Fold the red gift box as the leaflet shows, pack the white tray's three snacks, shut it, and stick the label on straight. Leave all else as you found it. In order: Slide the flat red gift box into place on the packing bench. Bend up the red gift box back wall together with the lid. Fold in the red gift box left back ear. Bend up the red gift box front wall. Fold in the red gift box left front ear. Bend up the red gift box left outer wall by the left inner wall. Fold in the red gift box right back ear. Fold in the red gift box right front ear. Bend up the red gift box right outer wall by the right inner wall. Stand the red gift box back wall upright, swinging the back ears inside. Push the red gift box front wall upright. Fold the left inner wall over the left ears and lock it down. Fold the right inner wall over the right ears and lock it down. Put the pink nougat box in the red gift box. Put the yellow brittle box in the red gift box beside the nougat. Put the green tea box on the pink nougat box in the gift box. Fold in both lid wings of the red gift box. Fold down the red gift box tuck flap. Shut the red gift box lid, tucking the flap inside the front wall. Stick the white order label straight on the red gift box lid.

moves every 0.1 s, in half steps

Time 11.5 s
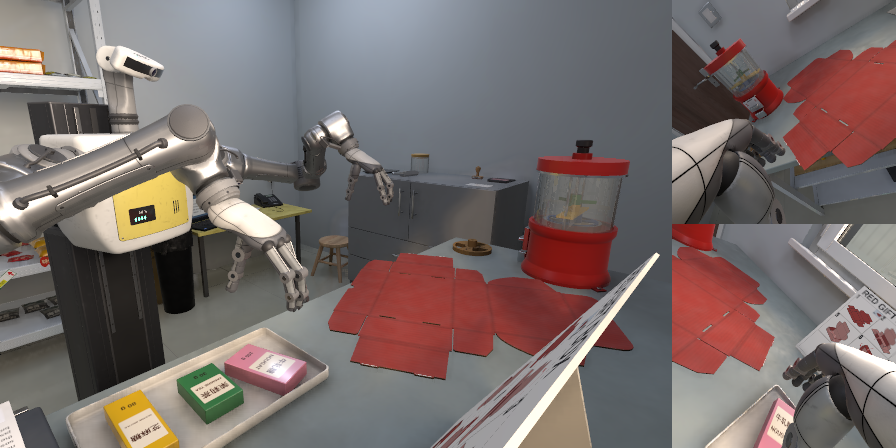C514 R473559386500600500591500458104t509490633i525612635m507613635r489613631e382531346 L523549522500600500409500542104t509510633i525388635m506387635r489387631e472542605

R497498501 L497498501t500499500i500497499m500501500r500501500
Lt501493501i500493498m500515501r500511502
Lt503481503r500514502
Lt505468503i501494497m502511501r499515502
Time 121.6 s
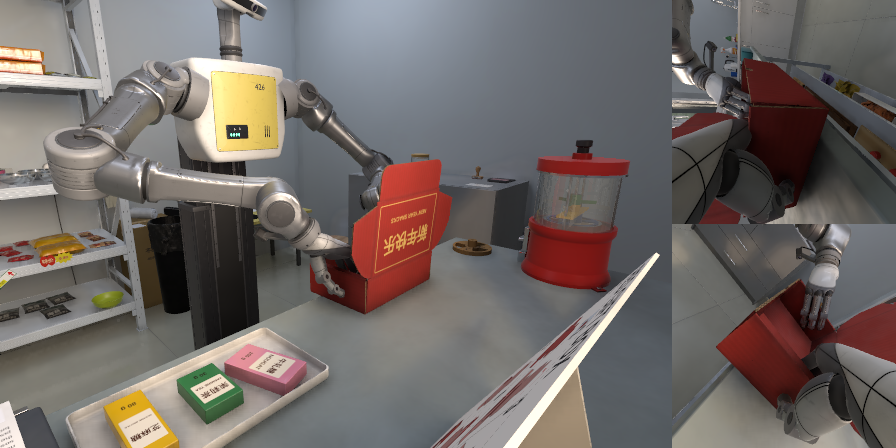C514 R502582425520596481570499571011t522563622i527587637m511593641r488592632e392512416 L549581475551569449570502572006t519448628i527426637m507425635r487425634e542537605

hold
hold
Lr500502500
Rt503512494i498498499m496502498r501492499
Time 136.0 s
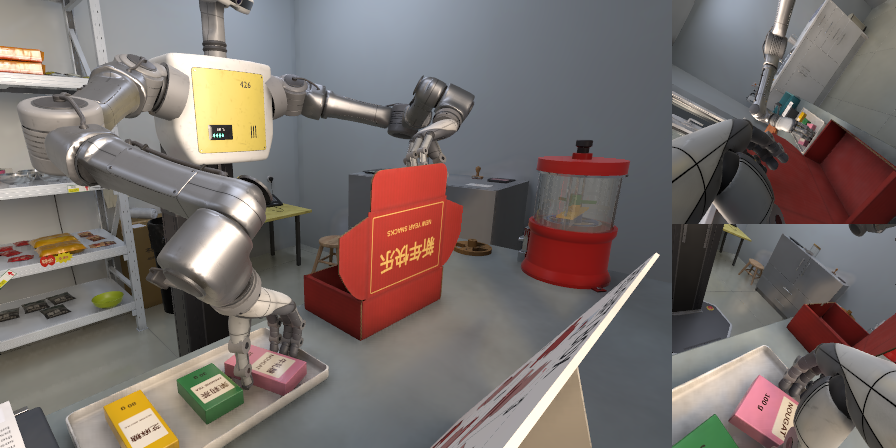C514 R472582374500600500544500590067t512509634i525593635m507593635r489593631e399500396 L552526456503591459577524559079t511496634i525402635m506401635r488401631e557493575

hold
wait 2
R496498502
hold
hold
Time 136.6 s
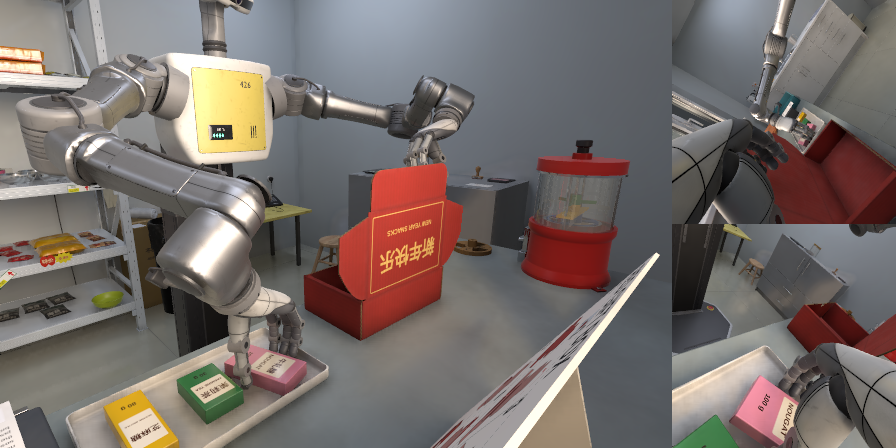C514 R472582374500600500544500590067t512509634i525593635m507593635r489593631e398500396 L551526456503591459577524559079t511496634i525402635m506401635r488401631e557493575

hold
Rt500502500i500495500m500497500r500496500
Rt501504500i500494500m500495500r500495500
Ri500494500r500495500
Rt501504500i500495500m500495500r500495500
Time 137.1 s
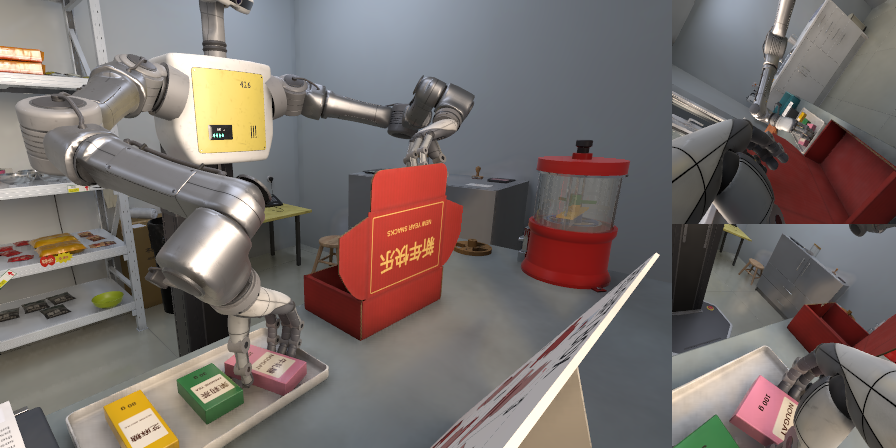C514 R472582374500600500544500590059t512512634i525587635m507589635r489589631e398500396 L552526456503591459577524559079t511496634i525402635m506401635r488401631e557493575

Rt501504500i500495500m500495500r500495500
Rt501504500i500495500m500495500r500495500
Rt500499500i500500501m500495500r500495500
Ri500501500m500495500r500495500
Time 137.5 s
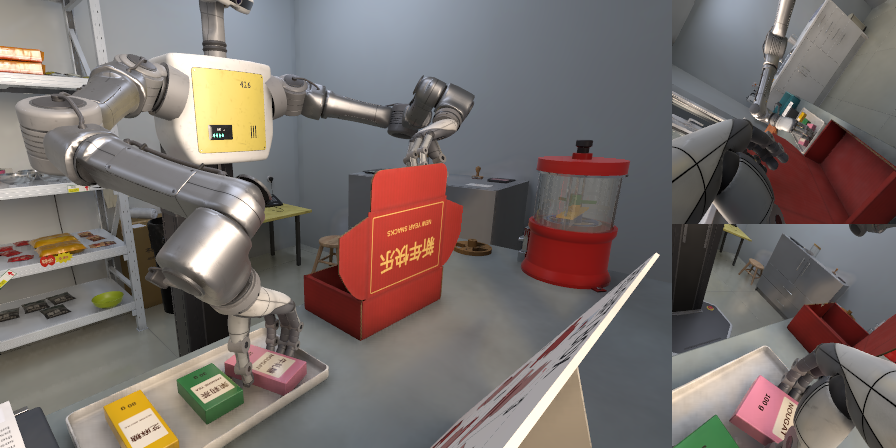C514 R472582374500600500544500590054t512514634i525584635m507584635r489583631e398500396 L551526456503591459577524559079t511496634i525402635m506401635r488401631e557493575

Rt500503500i500499500m500501500r499500500
Rt501509499i499496499m500501500r500499500
Rt501514499i499494500m500500499
Rt501513499i499494499m500497499
Rt501512499i500492499m500495499r500497499
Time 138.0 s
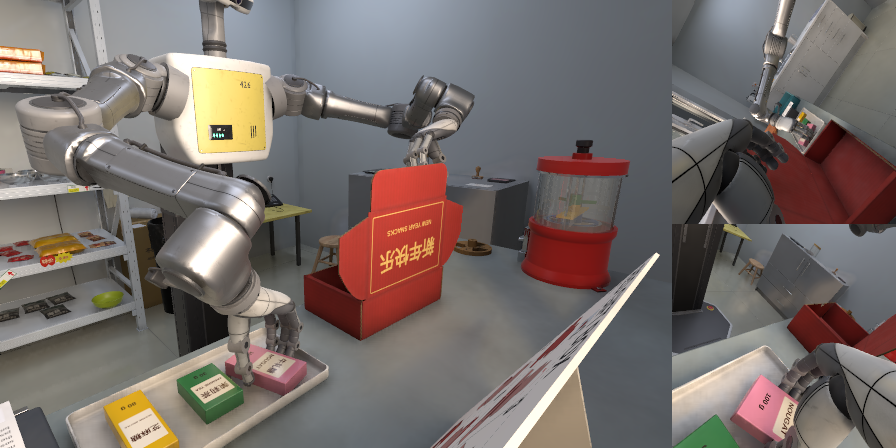C514 R472582374500600500544500590051t513515634i525583635m507583635r489582631e398500396 L551526456503591459577524559079t511496634i525402635m506401635r488401631e557493575

Rt500512499
Rt500512499
Rt500512499m500497500
Rt500512499r500498500
Rt500512498
R498480503t500512498
R498448503500502500500t500512498
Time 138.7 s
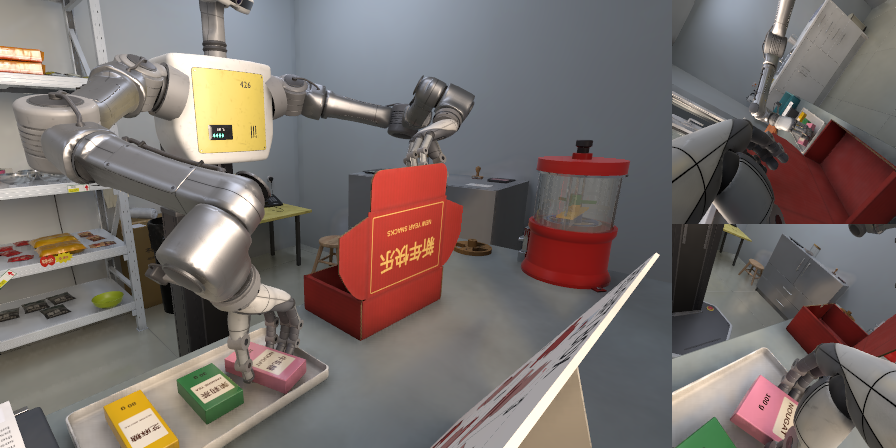C514 R472580374500600500545500590051t513515634i525582635m507583635r489582631e398499396 L552526456503591459577524559079t511496634i525402635m506401635r488401631e557493575

R497426520500508500500t500512499
R499426551500516500500t500512499
R499434582500524500500t500512499e428458486
R498442602501532498500t500512499e427452488
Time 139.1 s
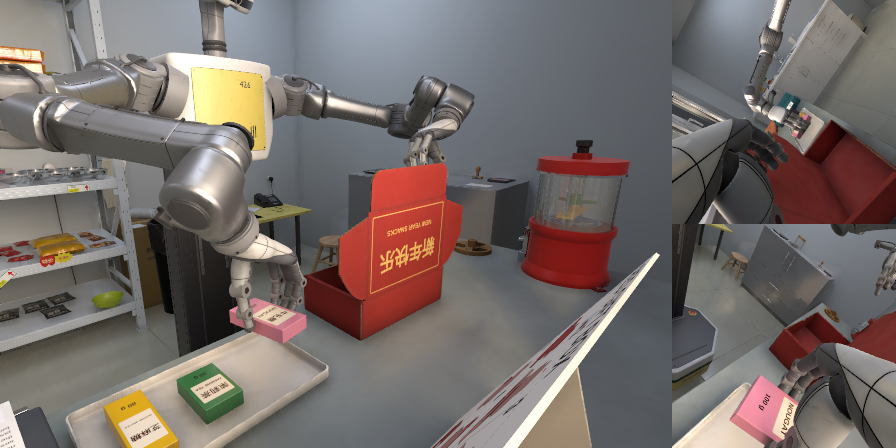C514 R472565386499600499556501583051t513515634i525582635m507582635r489582631e385490392 L551526456503591459577524559079t511496634i525402635m506401635r488401631e557493575

R512450611501532498500t500512499
R534462608503530499500t500512499
R561476599503522499500t500512499
R583492586503514499500t500512498
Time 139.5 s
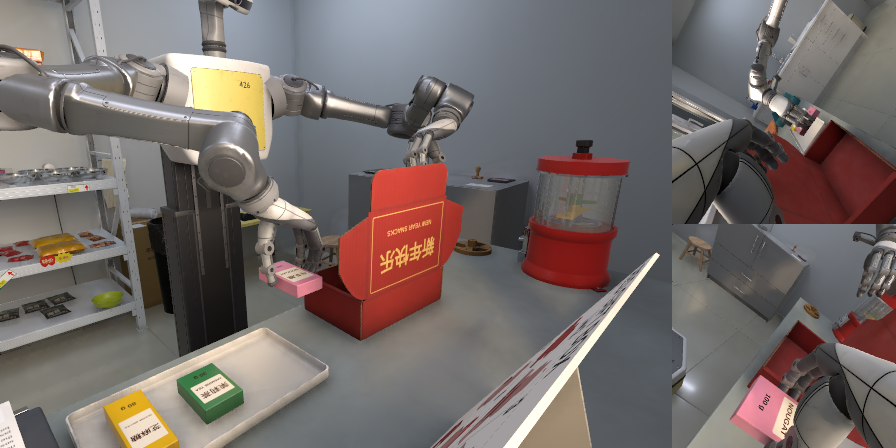C514 R481559407499600500571501570051t513515634i525582635m507582635r489582631e380484391 L551526456503591459577524559079t511496634i525402635m506401635r488401631e557494575

R596500576501510498500t500512498e586514506
R600502574501508498500t500512498e594514511
R598500574499506497500t500512499e595520517
R595502578t500512499e599522523
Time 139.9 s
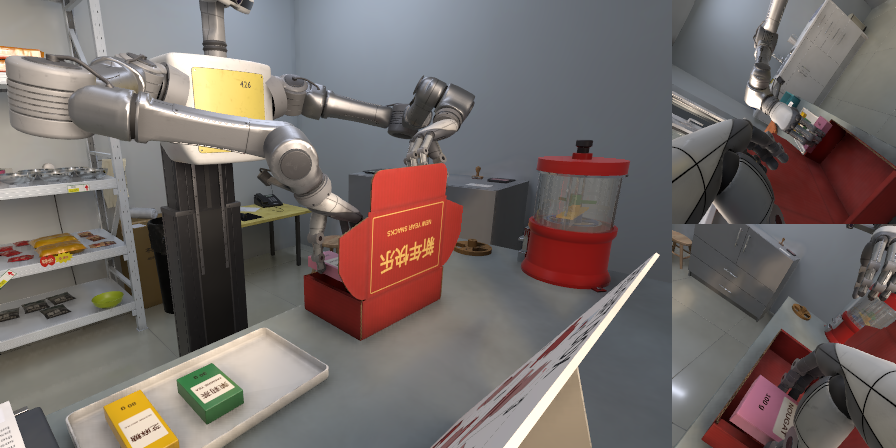C514 R502560422499600500575500566051t513515634i525582635m507582635r489582631e398487393 L552526456503591459577524559079t511496634i525402635m506401635r488401631e557493575

R594506577t500512499e602522530
R595504578t500512499e605518536
R586504570t500512499e594520539
R574502560t500512499e580514538
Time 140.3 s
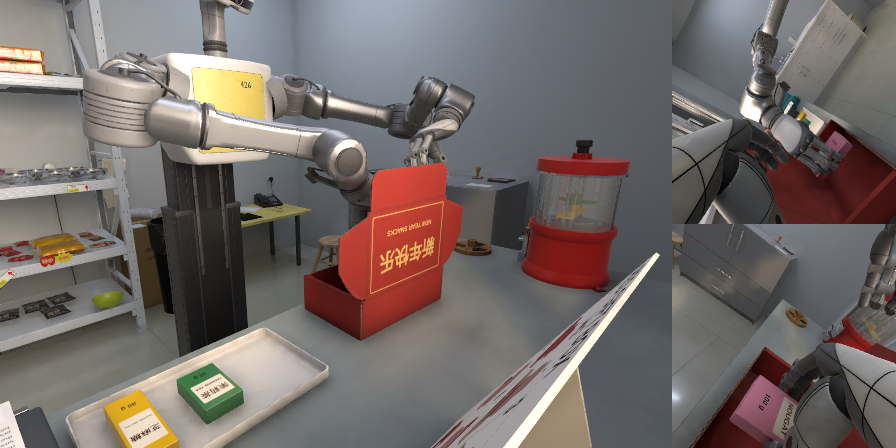C514 R519561436499600500575500566051t513515634i525582635m507582635r489582631e419490400 L552526456503591459577524559079t511496634i525402635m506401635r488401631e557493575

R548502541t500512499
R519500519t500512499
Rt500512499
Rt500512499
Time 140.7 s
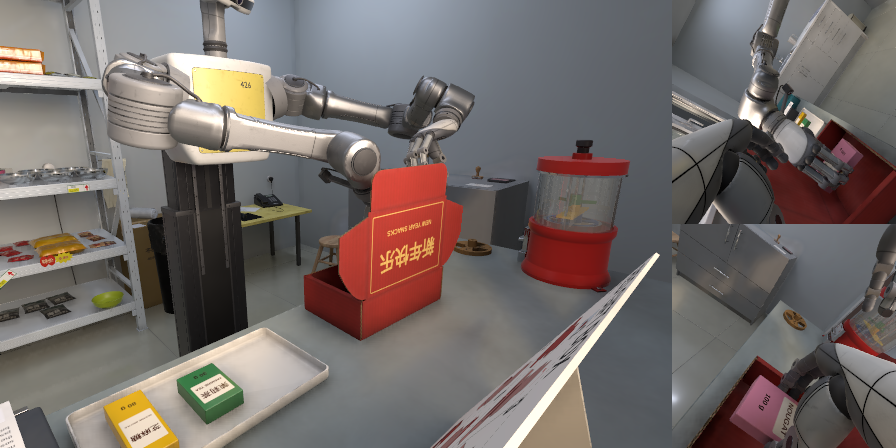C514 R526561441500600500575500566051t513515634i525582635m507582635r489582631e425491403 L552526457503591459577524559079t511496634i525402635m506401635r488401631e557493575

Rt500512498
R499498502t500512498
R500502500t500512498
R503520495t499512499
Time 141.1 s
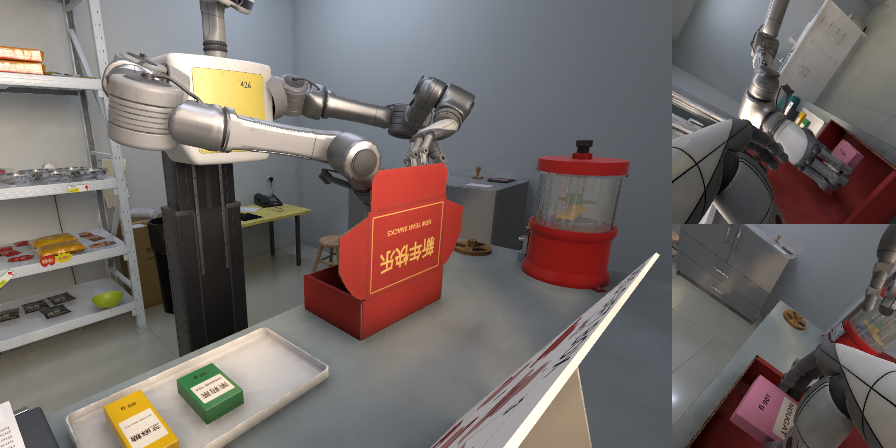C514 R526562441500600500575500566051t513515634i525582635m507582635r489582631e425491403 L552526457503591459577524559079t511496634i525402635m506401635r488401631e557493575

R505542491500498500500t499512499
R505558491t499512499
R503560495t499512499
R497554501t499512499
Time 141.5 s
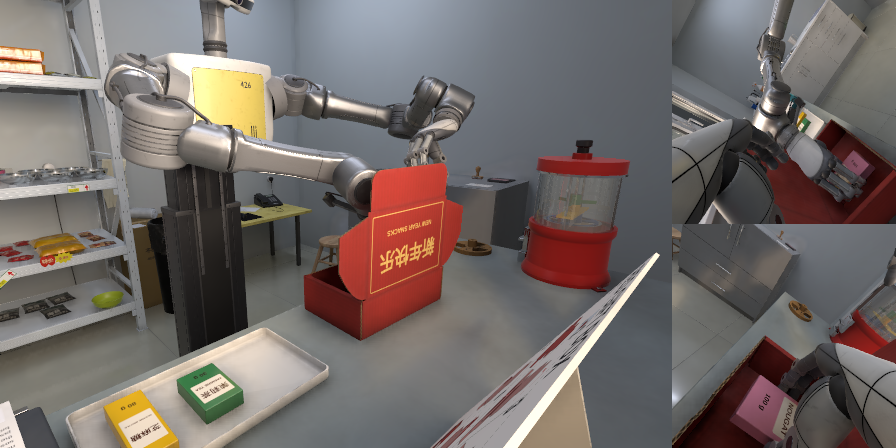C514 R528575439500600500574500567051t513515634i525582635m507582635r489582631e428499406 L552526456503591459577524559079t511496634i525402635m506401635r488401631e557493575

R497546501t499512499
R497536501t499512499e510520514
R497526501t499512498
R496514500t499512498
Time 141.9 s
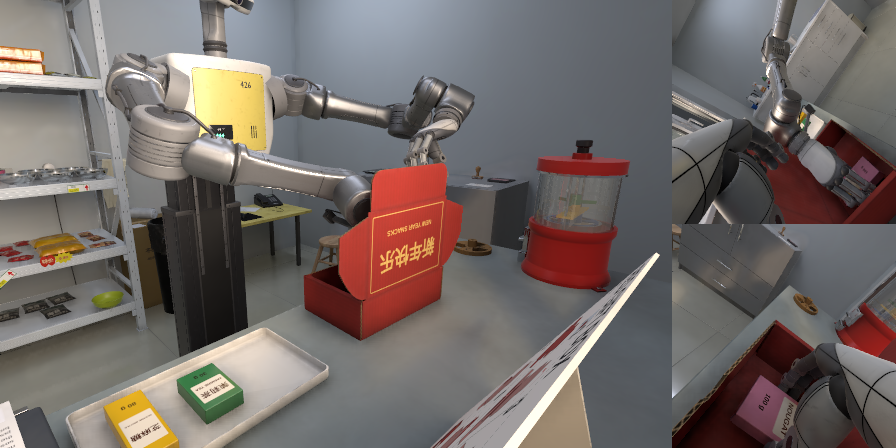C514 R528582440500600500574500567051t513515634i525582635m507582635r489582631e429503409 L552526457503591459577524559079t511496634i525402635m506401635r488401631e557493575

Rt499512498
Rt499512499
Rt499512499
Rt499512499
Rt499512499
Rt499506500i500497500m500498500r500499500
Rt500500499i500500501m500499500r500500501
Rt500499500i500501500m500501500r500501500
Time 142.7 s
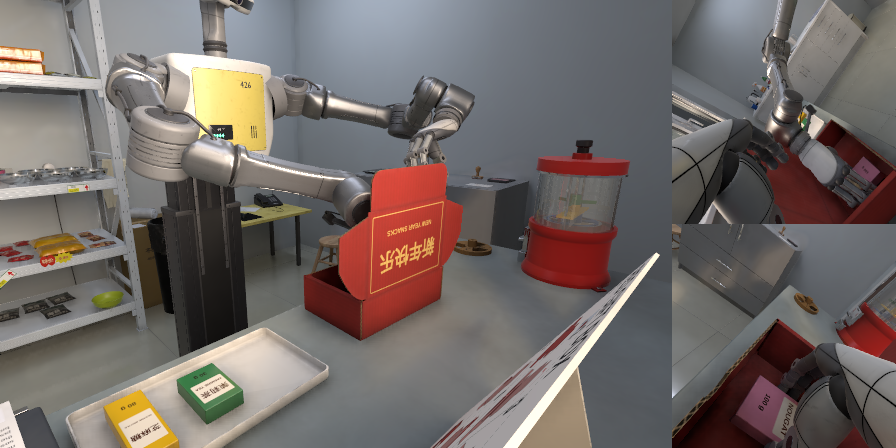C514 R528582440500600500574500567053t513513634i525583636m507583636r489583632e428503409 L552526457503591459577524559079t511496634i525402635m506401635r488401631e557493575

hold
R497498501t500500501i500501499m500502500r500501499
Rt500499500i500502500r500502500
Rt499496500i500505500m500505500r500505500
Ri500506500m500506500r500507500
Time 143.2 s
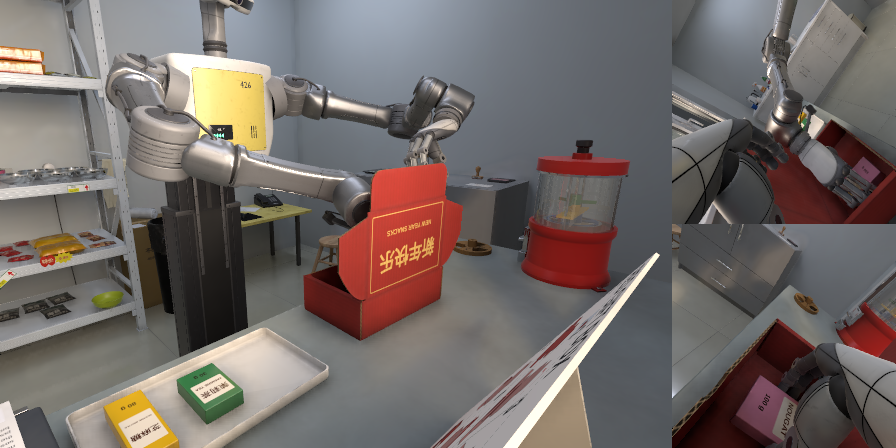C514 R528583440500600500574500567058t512511634i525586635m507586636r489585631e428503409 L552526457503591459577524559079t511496634i525402635m506401635r488401631e557493575

Rt500499500r500506500
Rt500501500
hold
Rt500501500
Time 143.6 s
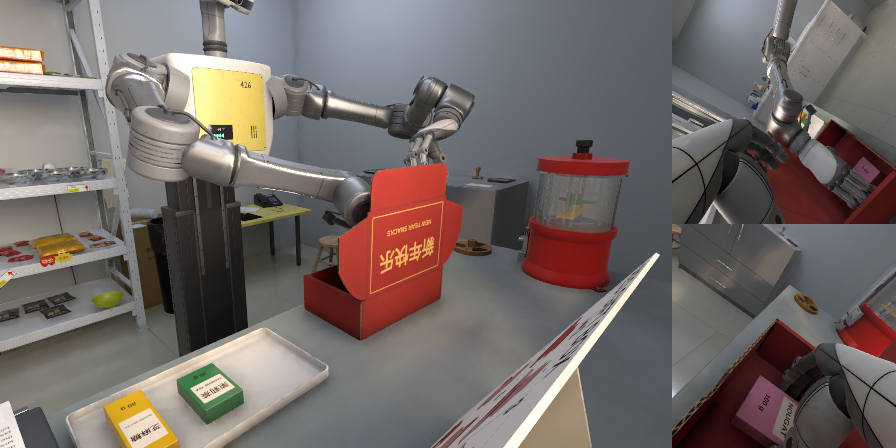C514 R528583440500600500574500567064t512510634i525590635m507590635r489591631e428503409 L552526457503591459577524559079t511496634i525402635m506401635r488401631e557493575

R497480501t500501500
R497446501
R496416500
R493404496e494446480
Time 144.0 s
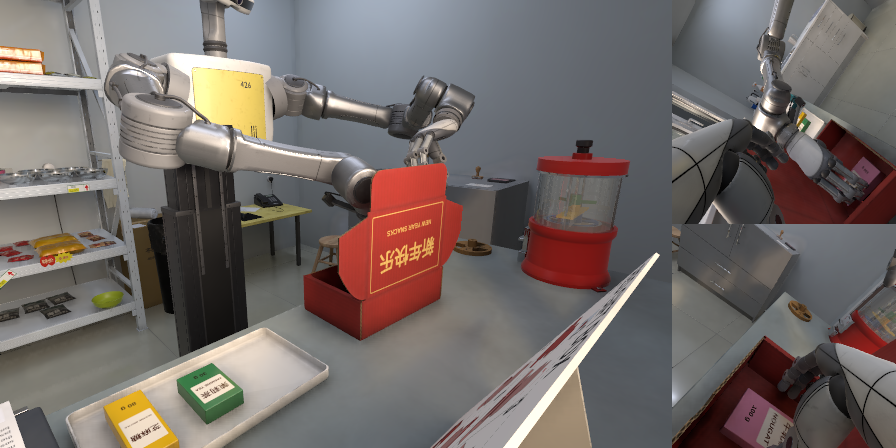C514 R528570440500600500574500567063t512511634i525590635m507590635r489591631e427498406 L552526456502591459577524559079t511496634i525402635m506401635r488401631e557493575

R474420481e478452475
R442446453e447468465
R416474427502498501500e421482461
R404488415e414488464
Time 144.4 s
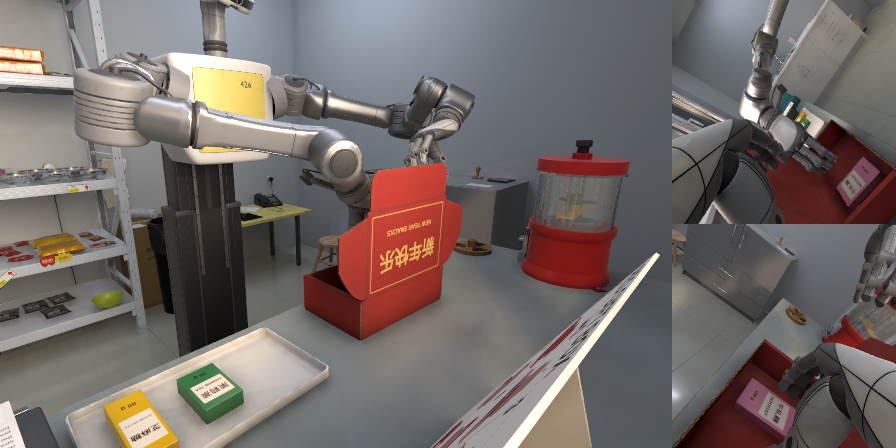C514 R518561431500600499574500567063t512511634i525590635m507590635r489591631e416490399 L552526457502591459577525559079t511496634i525402635m506401635r488401631e557493575

R402496416e413492470
R400498415e410492475
R400496415e414490480
R402496416e415486485
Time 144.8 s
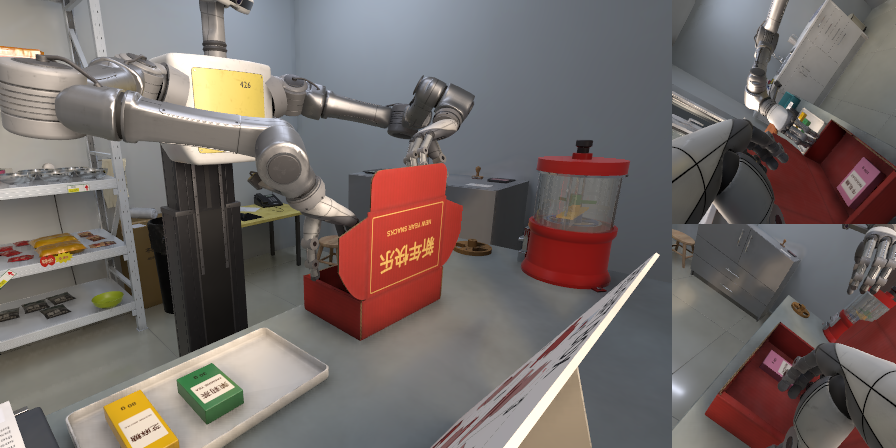C514 R498560413501600500574500568063t512511634i525590635m507590635r489591631e396487393 L552526456502591459577524559079t511496634i525402635m506401635r488401631e557493575

R403498414501498503500e421490491
R405500411e432494496
R409502404500498500500e440494498
R414506403500498500500
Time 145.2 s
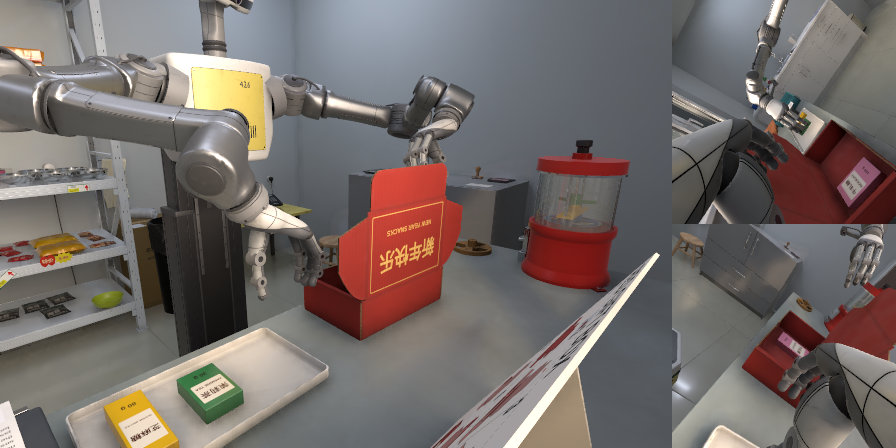C514 R476559391501600500573499569063t512511634i525590635m507590635r489591631e379484391 L551526456503591459577524559079t511496634i525402635m506401635r488401631e557493575

R418506400
R421506400501498503500
R421506400501496503500e489502503
R422508402499496502500
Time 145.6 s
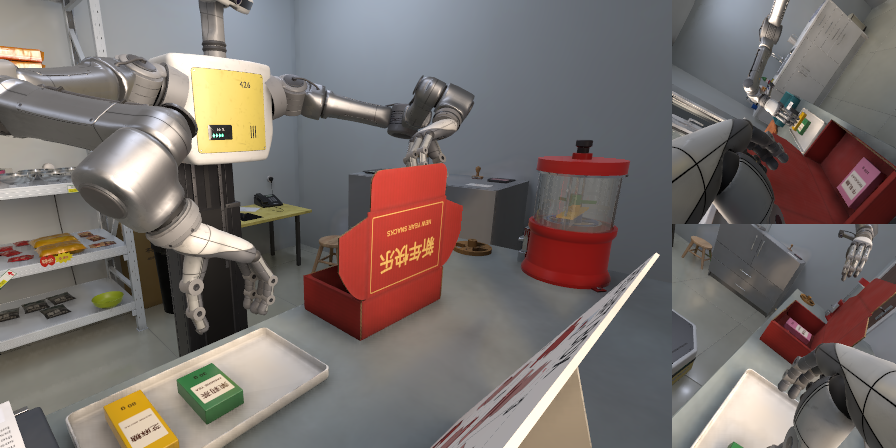C514 R461561372501600501571499570063t512511634i525590635m507590635r489591631e372485392 L551526456503591459577524559079t511496634i525402635m506401635r488401631e557494575

R423506401
R420506401499498502500
R429506409
R442506427499498502500e546510498
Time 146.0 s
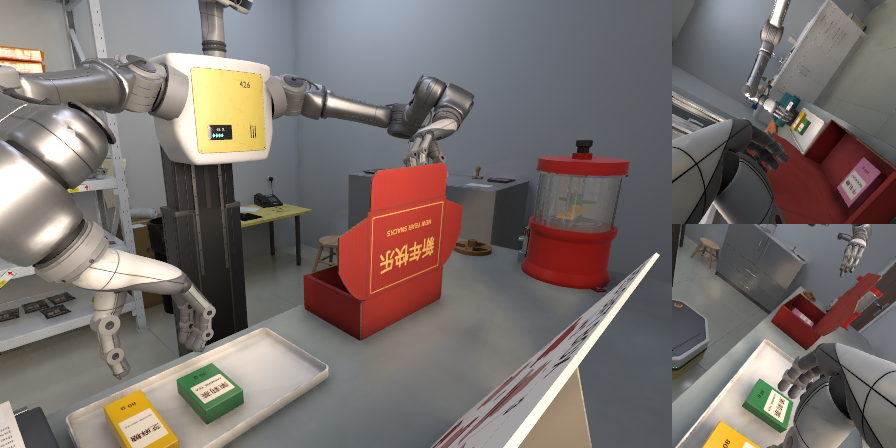C514 R444563349501600501570499571063t512511634i525590635m507590635r489591631e373488392 L551526456503591459577524559079t511496634i525402635m506401635r488401631e557493575

R460504450
R482498480
R496498500
hold
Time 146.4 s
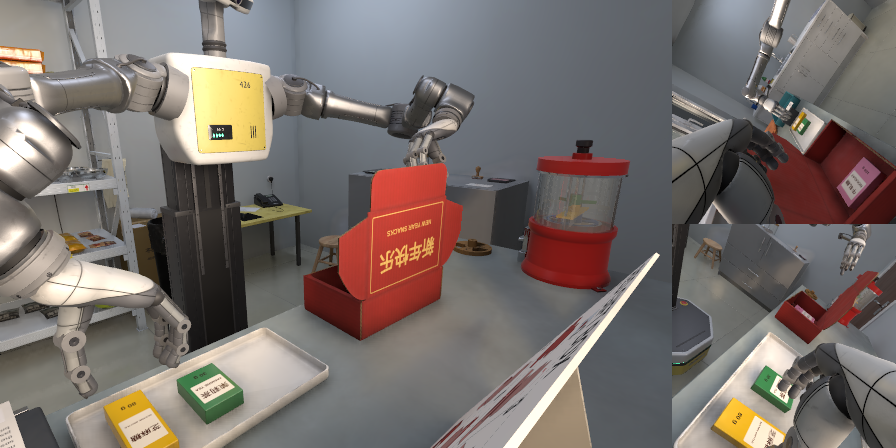C514 R440563345500600501570499572063t512511634i525590635m507590635r489591631e377488392 L551526456503591459577524559079t511496634i525402635m506401635r488401631e557493575

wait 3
R501498503
hold
R500498504
hold
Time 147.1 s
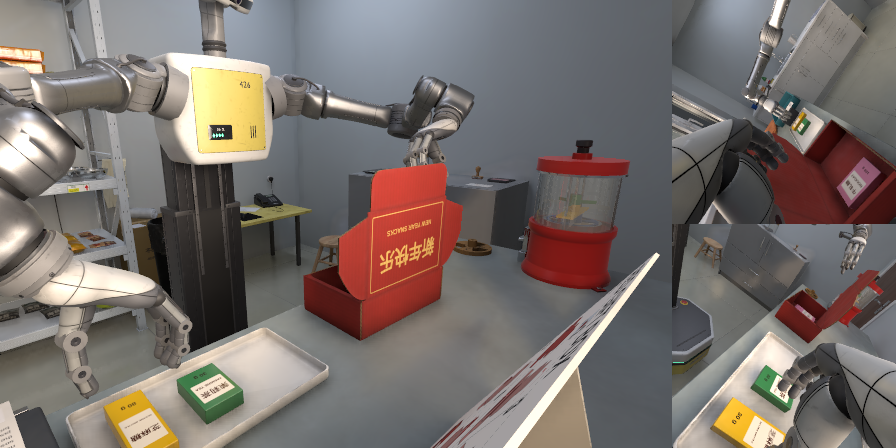C514 R440563345500600500570500572063t512511634i525590635m507590635r489591631e377488392 L551526456503591459577524559079t511496634i525402635m506401635r488401631e557493575

hold
R497522505t500501500i499498500m500498500r500498500
R496544507i499499500m500499500r500497500
R498554508t500506500i499496500m500498500
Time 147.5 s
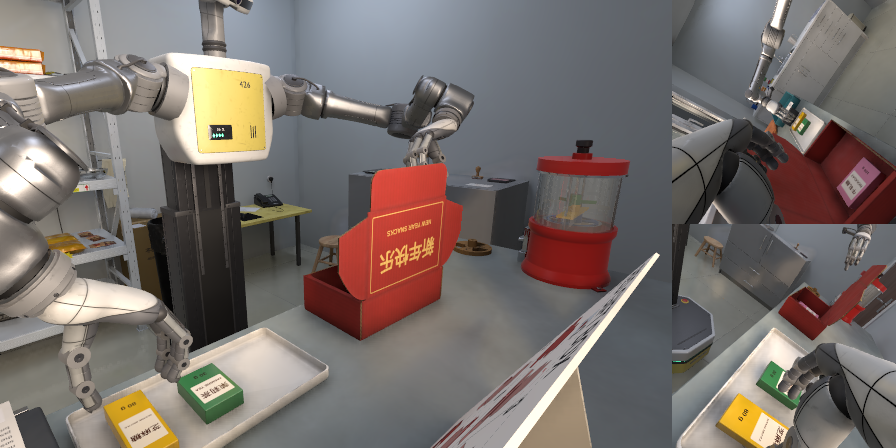C514 R440570345500600500570500572061t512512634i525589635m507589636r489589631e378491392 L551526456503591459577524559079t511496634i525402635m506401635r488401631e557493575

R499546506t500502500i500499500
R499542506t500503500i500498500m500498500
R498536503t500499500i501500500m500499500
R500532504
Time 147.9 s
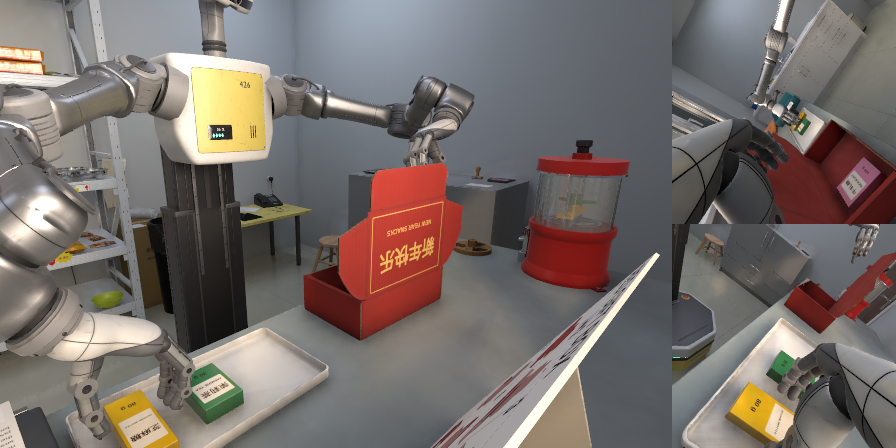C514 R440579345500600500570500572057t513514634i525587635m507588636r489588631e382497393 L551526456503591459577524559079t511496634i525402635m506401635r488401631e557493575

R500530504
R500518504
hold
hold
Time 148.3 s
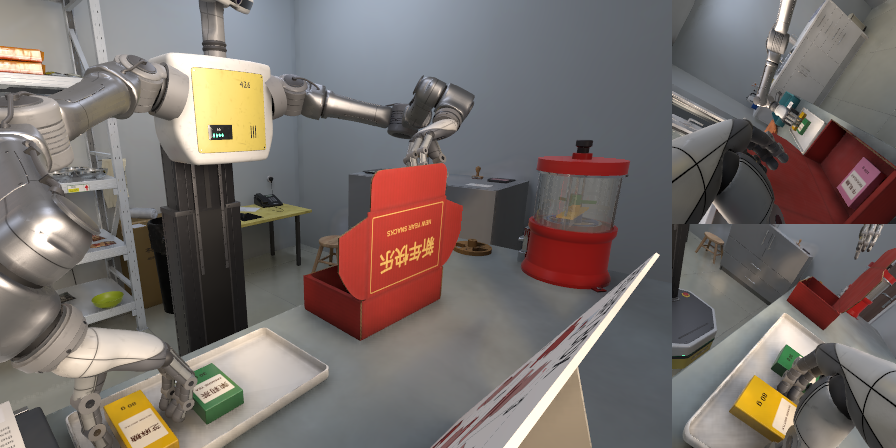C514 R440582345500600500570500572057t513514634i525587635m507588636r489588631e385499394 L551526456503591459577524559079t511496634i525402635m506401635r488401631e557493575

hold
hold
hold
R498496503
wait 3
Rt501503500i500496500m500496500r500496500
Rt501505500i500495500m500495500r500495500
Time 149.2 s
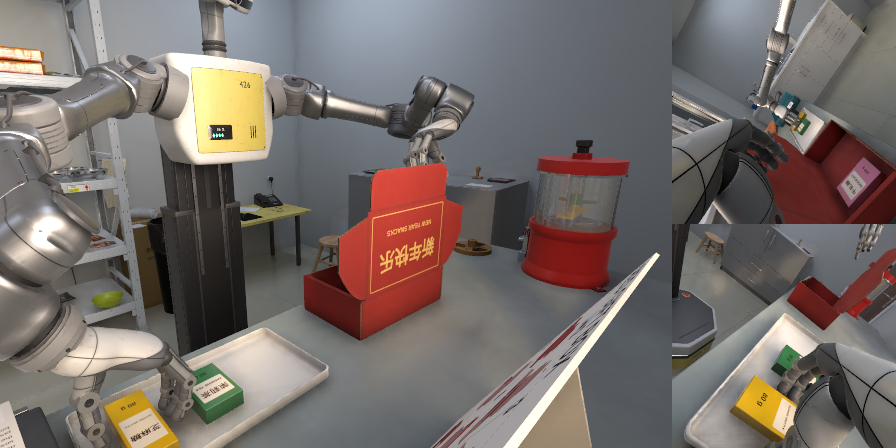C514 R440582345500600500570500572056t513514634i525586635m507587636r489588631e385499394 L551526456503591459577524559079t511496634i525402635m506401635r488401631e557493575

Ri500495500m500495500r500495500
Rt501504500i500495500m500495500r500495500
Rt501504500i500495500m500495500r500495500
Rt501504500i500495500m500495500r500495500
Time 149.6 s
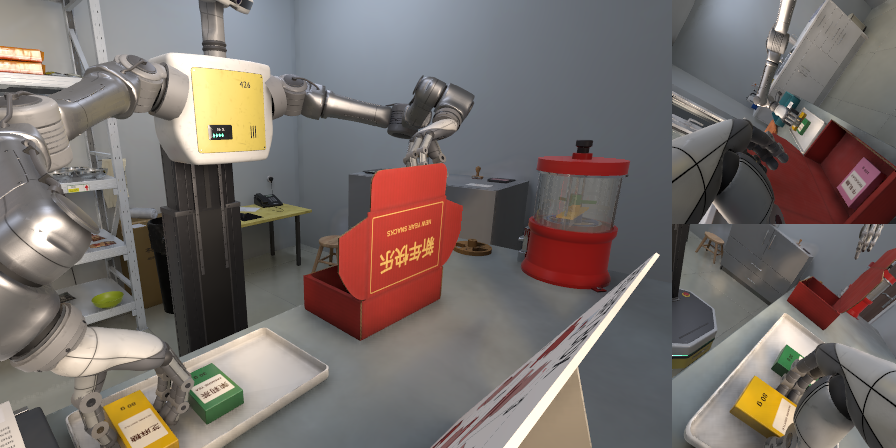C514 R440582345500600500570500572044t513520634i525580635m507580636r489581631e385499394 L551526456503591459577524559079t511496634i525402635m506401635r488401631e557493575

Rt500499500i500499500m500494500r500495500
Rt500503500i499499500m500499500r500494500
Rt501509498i499497499m500500499r500496500
Rt501514498i499495499m500499499r500499500
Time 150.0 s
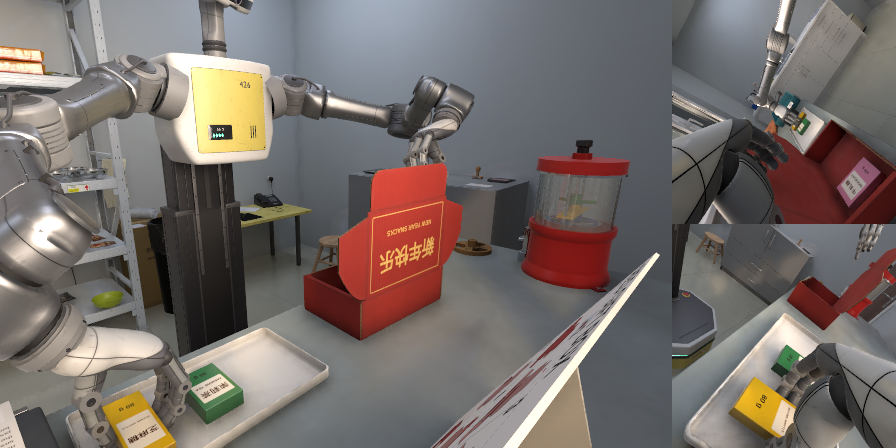C514 R440582345500600500570500572043t513519634i525578635m507578636r489576632e385499394 L551526456503591459577524559079t511496634i525402635m506401635r488401631e557493575

Rt501513498i500495499r500498499
Rt501513498i500493499m500496499
Rt501512498
Rt501512498r500498499
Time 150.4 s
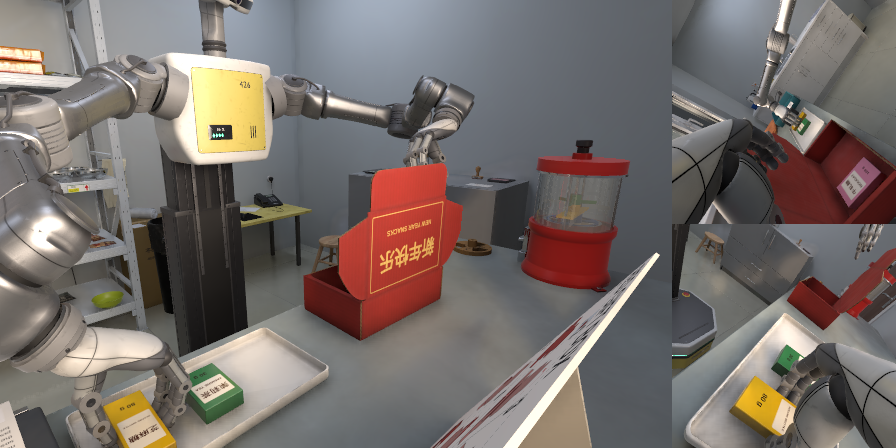C514 R440582345500600500570500572040t514521634i525577635m507578635r488577631e385499394 L551526456503591459577524559079t511496634i525402635m506401635r488401631e557493575

Rt501512498i499494499
Rt501512498
R500478504t501512498r500499500
R500446507t501512498e477466491
R511430523500502500500t501512498
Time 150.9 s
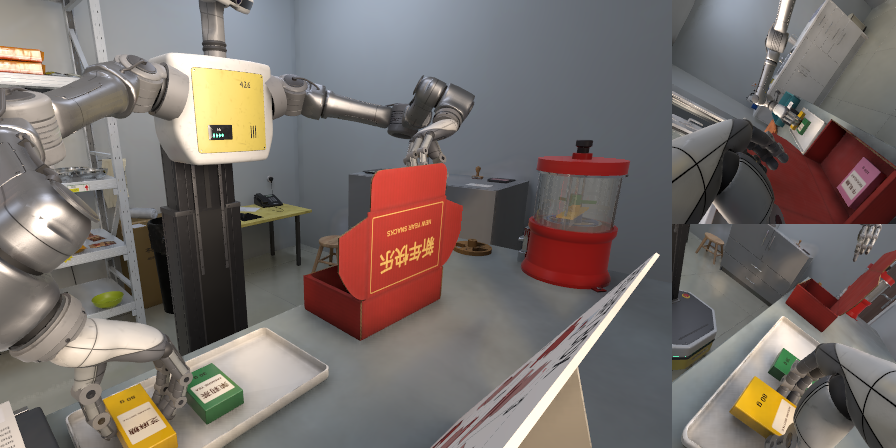C514 R440578346500600500570500572040t514521634i525578635m507578635r488578631e381496393 L551526456503591459577524559079t511496634i525402635m506401635r488401631e557493575

R532436555t501512498
R550450583500502500500t501512498
R560464598t501512498e471474498
R567472605501502498500t500512498e484480499
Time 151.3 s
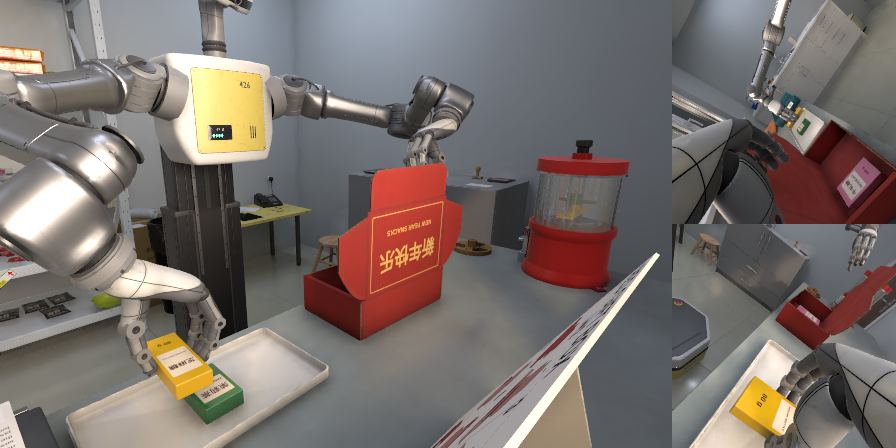C514 R449567360499600499571501571040t514521634i525578635m507578635r488578631e370488392 L551526456503591459577524559079t511496634i525402635m506401635r488401631e557493575

R569472606501504498500t500512498e497484498
R566472606t500512498e507486497
R566472606501502498500t500512498e517488496
R570474604501502498500t500512498e528494496
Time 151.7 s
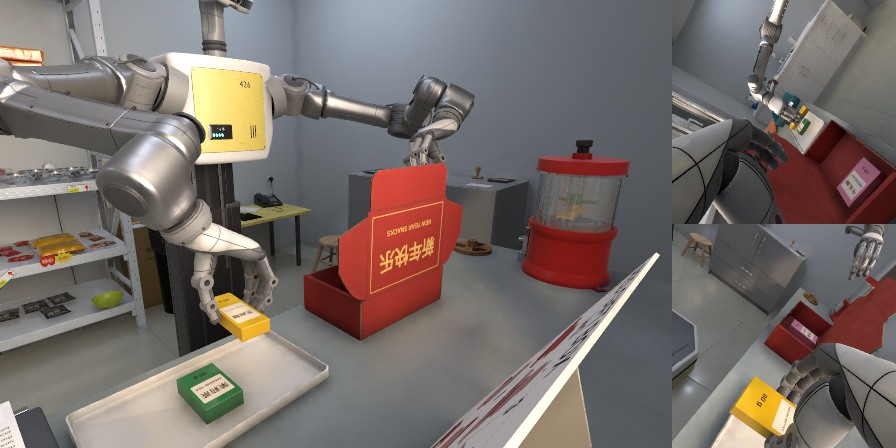C514 R463562382499600500572501569040t514521634i525578635m507578635r488578631e370484392 L551526456503591459577524559079t511496634i525402635m506401635r488401631e557493575

R571476602501502498500t500512498e537500497
R577482597501502498500t500512498e556504497
R585490590501502498500t500512498e567510499
R595496582t500512498e583516502
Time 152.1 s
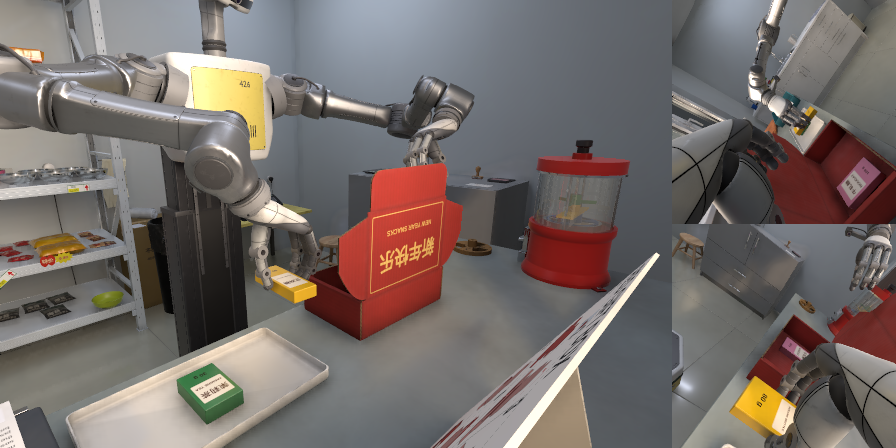C514 R477559400499600500573501568040t514521634i525578635m507578635r488578631e380484391 L551526456503591459577524559079t511496634i525402635m506401635r488401631e557493575

R598498577t500512498m499497499e595518507
R599502575t500512498e598522513
R598506574499502497500t500512498e599522519
R590506567t500512498
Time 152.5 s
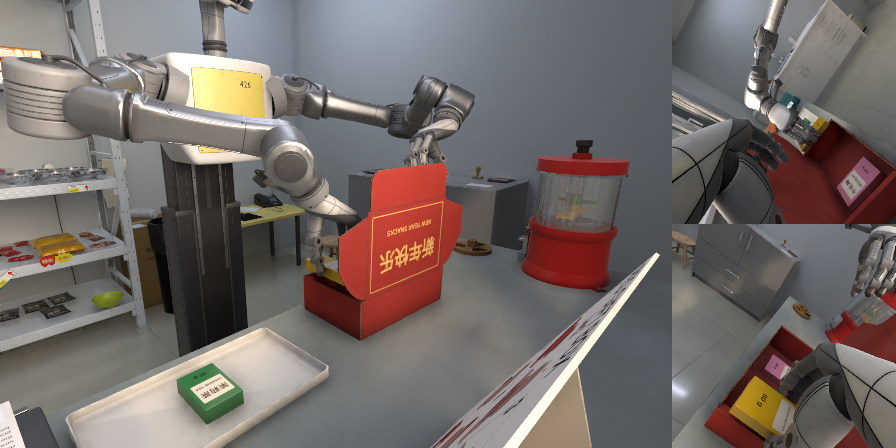C514 R501560418499600500574500567041t514521634i525578635m506578635r488578631e400487393 L552526456503591459577524559079t511496634i525402635m506401635r488401631e557493575

R576506556t500512498
R552504537t500512498
R521504515t500512498
R501500503t500512498
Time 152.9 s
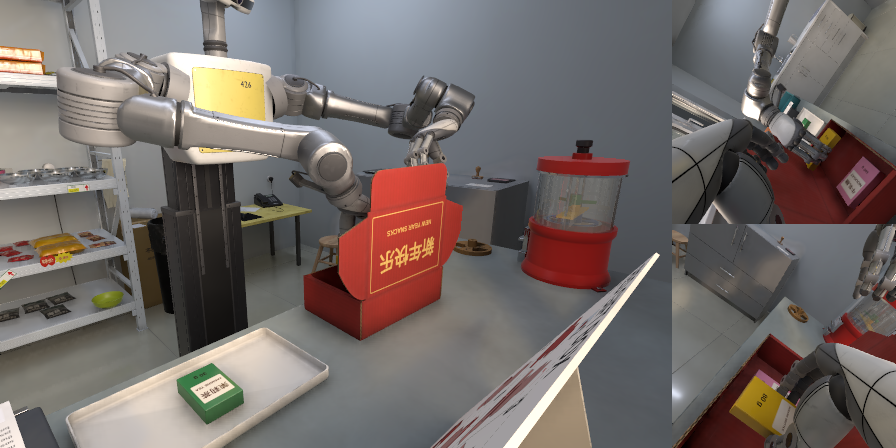C514 R513561427500600500574500567041t514521634i525578635m506578635r488578631e411490397 L552526457503591459577524559079t511496634i525402635m506401635r488401631e557493575

Rt500512498
Rt500512498
Rt499512498
Rt499512498
